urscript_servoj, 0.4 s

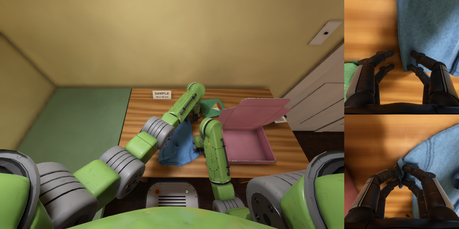R joints -8 -25 26 111 122 146 39, 347 -161 16, 0 1 -100, 0 100 1, 0, tips 18 -7 147, 18 8 146, -18 5 147, -18 -9 147. L joints -34 37 24 27 36 -108 -21, 545 -118 20, -4 0 -100, 0 100 0, 34, tips 19 25 146, 18 -25 147, -18 -25 147, -18 25 147. Torso joints 720. Base. Head 0 57. Camera 102 -1 753, 54 0 -84, 0 -100 0
servoj([-0.1358, -0.4314, 0.4584, 1.9298, 2.1228, 2.5488, 0.6838]) # right
rq_move(255) # right
set_thumb([0.018, -0.007, 0.147]) # right
set_index([0.018, 0.008, 0.146]) # right
set_middle([-0.018, 0.005, 0.147]) # right
set_ring([-0.018, -0.009, 0.147]) # right
servoj([-0.5892, 0.6372, 0.4227, 0.4700, 0.6256, -1.8934, -0.3716]) # left
rq_move(187) # left
set_thumb([0.019, 0.025, 0.146]) # left
set_index([0.018, -0.025, 0.147]) # left
set_middle([-0.018, -0.025, 0.147]) # left
set_ring([-0.018, 0.025, 0.147]) # left
set_torso([0.720])
set_base([0.000, 0.000, 0.0000])
set_head([0.0002, 0.9985])

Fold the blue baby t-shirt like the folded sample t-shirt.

servoj([-0.1350, -0.4291, 0.4539, 1.9275, 2.1262, 2.5439, 0.6876]) # right
set_thumb([0.018, 0.024, 0.127]) # right
set_index([0.018, -0.031, 0.119]) # right
set_middle([-0.018, -0.034, 0.117]) # right
set_ring([-0.018, 0.032, 0.118]) # right
servoj([-0.5813, 0.6259, 0.4238, 0.4761, 0.6233, -1.8879, -0.3824]) # left
rq_move(186) # left
set_base([0.000, 0.000, -0.0001])
set_head([0.0016, 0.9984])
